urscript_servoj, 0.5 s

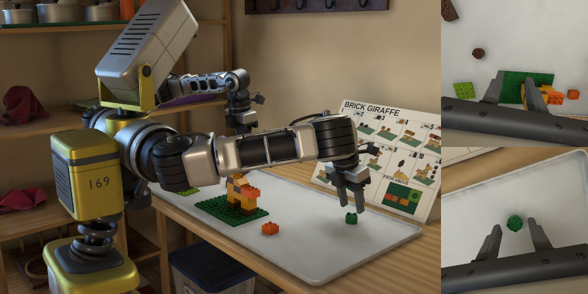R joints 103 39 -113 85 -89 67 46, 558 -221 55, 24 -1 -97, -1 -100 0, 46. L joints 102 32 -86 103 -84 95 66, 437 94 162, 11 -1 -99, -9 -100 0, 36. Torso joints 318. Base. Camera -346 -1005 549, 52 81 -27, 84 -54 -3
servoj([1.8045, 0.6834, -1.9738, 1.4875, -1.5479, 1.1655, 0.8077]) # right
rq_move(148) # right
servoj([1.7758, 0.5537, -1.5020, 1.7928, -1.4656, 1.6573, 1.1554]) # left
rq_move(171) # left
set_torso([0.318])
set_base([0.000, 0.000, 0.0000])

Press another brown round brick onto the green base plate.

servoj([1.6270, 0.8640, -1.5584, 1.9554, -1.7063, 1.4363, 0.8454]) # left
rq_move(148) # left
set_base([0.000, 0.000, 0.0003])
